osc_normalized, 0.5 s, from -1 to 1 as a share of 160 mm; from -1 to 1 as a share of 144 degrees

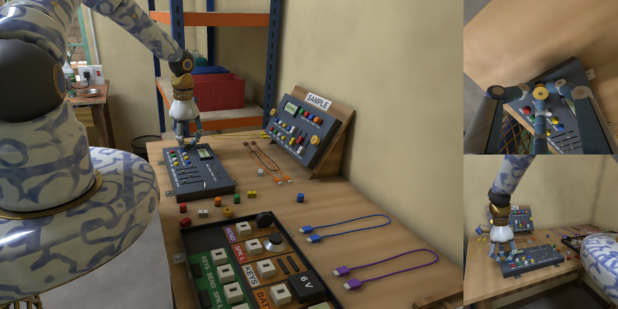R 352 399 40, 0 1 -100, 47 -88 -1, 17, tips 0 -18 144, 15 8 145, -14 7 144. Base. Camera 200 -479 426, 30 85 -43, 95 -32 1

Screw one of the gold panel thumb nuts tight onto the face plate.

[0.012, 0.004, 0.045, -0.002, -0.003, 0.317, 0.72, 0.000, -0.116, 0.060, 0.159, 0.095, 0.108, -0.164, 0.077, 0.111, 0.000, 0.000, 0.000]
